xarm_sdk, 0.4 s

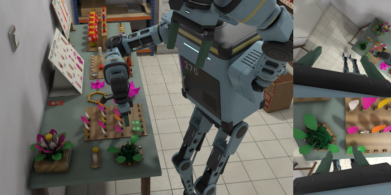R 391 -151 130, -9 2 -100, -24 -97 0, 55. L 446 318 712, 21 0 -98, 0 -100 0, 110. Base. Camera 898 867 1084, -42 -69 -59, -85 52 0
right.set_servo_cartesian([390.7, -150.9, 129.8, -180.0, 5.6, -14.0])
right.set_gripper_position(427)
left.set_servo_cartesian([445.8, 318.1, 712.3, 179.9, -12.2, -0.1])
left.set_gripper_position(850)
base.move(0.0, 0.0, 0.0)

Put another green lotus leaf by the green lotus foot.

right.set_servo_cartesian([320.1, -196.5, 82.4, -180.2, 0.7, -60.5])
left.set_servo_cartesian([445.6, 318.1, 712.4, 180.0, -12.2, -0.1])
